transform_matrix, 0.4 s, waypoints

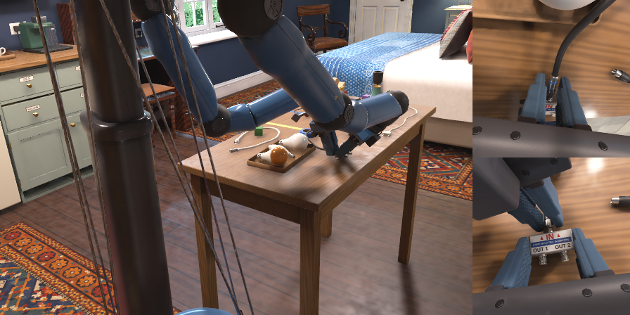R 597 35 32, -21 61 -77, 94 33 0, 54. L 582 74 25, 28 -12 -95, 92 32 23, 18. Base. Camera -383 -887 559, 49 78 -38, 84 -55 -5
right matrix: -0.251 0.944 -0.214 0.597 0.724 0.330 0.606 0.035 0.643 -0.003 -0.766 0.032; gripper: 0.054
left matrix: -0.279 0.920 0.276 0.582 0.940 0.320 -0.119 0.074 -0.198 0.226 -0.954 0.025; gripper: 0.018
base: 0.000 0.000 0.000

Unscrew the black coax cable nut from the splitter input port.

right matrix: -0.257 0.942 -0.217 0.598 0.723 0.337 0.603 0.035 0.641 -0.002 -0.767 0.032; gripper: 0.044
left matrix: -0.228 0.825 0.517 0.581 0.958 0.285 -0.032 0.073 -0.174 0.488 -0.855 0.024; gripper: 0.007
